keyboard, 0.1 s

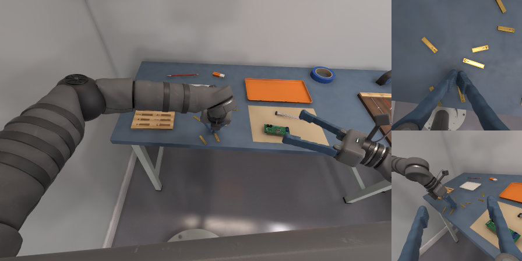R 300 430 326, -75 18 63, 66 14 74, 124. L 71 595 443, 2 94 33, 100 0 -7, 0. Camera 617, 0 81 59, 100 0 0

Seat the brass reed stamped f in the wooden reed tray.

L> d1 f2 s3
